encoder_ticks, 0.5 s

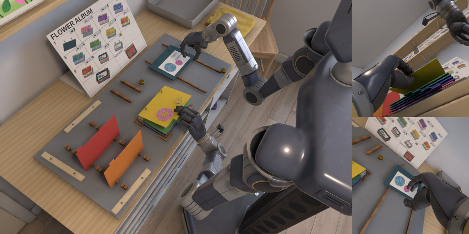R joints 19 27 -9 104 9 -94 -5, 520 -262 128, 0 0 -100, 100 -1 0, 30, tips 15 24 124, 23 69 125, 7 69 125, -10 40 66, -22 39 59. L joints 23 21 -115 63 -104 -102 122, 423 -8 86, 100 -2 0, 0 2 -100, 0, tips 14 -42 123, 22 -53 125, 5 -53 125, -10 -43 56, -22 -42 51. Torso joints 601. Base. Camera 161 547 941, 24 -51 -83, -85 -53 7
2259,2353,1948,3236,2155,981,1990,30,15,24,124,23,69,125,7,69,125,-10,40,66,-22,39,59,2306,2291,736,2770,868,890,3436,0,14,-42,123,22,-53,125,5,-53,125,-10,-43,56,-22,-42,51,601,0,0,2048

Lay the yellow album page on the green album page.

2259,2354,1948,3236,2155,981,1990,30,15,25,124,23,69,125,7,69,126,-10,40,65,-21,39,59,2290,2283,750,2744,867,883,3453,0,15,-40,123,21,-55,126,6,-55,125,-11,-42,56,-22,-41,52,601,0,0,2048
